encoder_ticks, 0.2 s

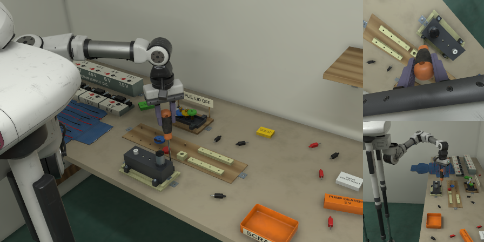R joints -50 109 85 117 70 86 -112, 656 -84 207, -1 -1 -100, -71 70 0, 31. Torso joints 644. Camera -229 -677 892, 72 44 -55, 49 -87 -6
1482,3284,3012,3374,2850,3026,769,31,644

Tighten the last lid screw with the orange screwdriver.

1483,3275,3009,3377,2859,3036,553,22,644
